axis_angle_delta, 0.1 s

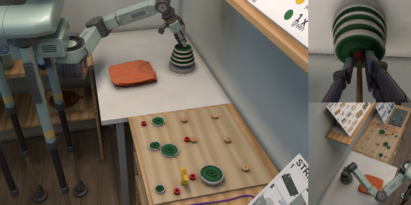R 759 302 953, 45 8 -89, -17 99 0, 21. Base. Camera 450 -1233 1728, 8 80 -60, 99 -10 0

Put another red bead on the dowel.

position: 0.0 0.0 -0.1; rotation: -0.21 0.98 -0.08 0.1; gripper: 3.4
base: 0.0 0.0 0.0
